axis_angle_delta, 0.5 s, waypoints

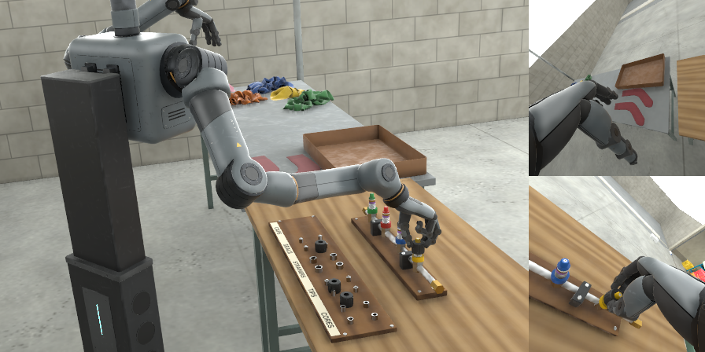R 361 -621 104, -1 0 -100, 70 -71 -1, 21, tips 16 28 123, 25 65 124, 6 66 124, -13 42 56. L 559 231 531, 0 0 -100, -100 0 0, 96, tips 17 13 122, 29 -106 123, 6 -107 125, -18 -107 121. Base. Camera -1036 -1279 841, 73 59 -34, 61 -79 -7

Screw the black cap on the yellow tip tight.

right position: 0.0 -0.3 -0.1; rotation: -0.01 0.00 -1.00 61.8; gripper: 0.6; thumb: 0.5 3.4 -1.4; index: -0.1 -1.6 -0.6; middle: 0.0 -1.6 -0.7; ring: 0.0 0.0 0.0
left position: 0.1 -0.1 -0.1
base: 0.0 0.0 0.0
